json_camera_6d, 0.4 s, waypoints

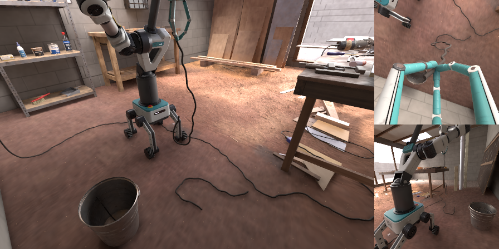R -40 -396 794, 2 85 52, 68 37 -64, 3, tips 0 -5 199, -3 6 193, -11 7 196. Base. Camera 1009, -3 -85 -52
{"arm": {"position": [-0.040, -0.396, 0.794], "rotation": [0.737, -0.369, 0.566, 0.675, 0.372, -0.637], "gripper": 0.003, "thumb": [0.000, -0.005, 0.199], "index": [-0.003, 0.006, 0.193], "middle": [-0.011, 0.007, 0.196]}, "base": [0.000, 0.000, 0.000]}

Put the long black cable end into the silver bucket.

{"arm": {"position": [-0.041, -0.396, 0.793], "rotation": [0.737, -0.369, 0.566, 0.675, 0.371, -0.638], "gripper": 0.039, "thumb": [0.000, 0.027, 0.183], "index": [-0.022, -0.013, 0.180], "middle": [0.021, -0.012, 0.180]}, "base": [0.055, -0.108, -0.173]}
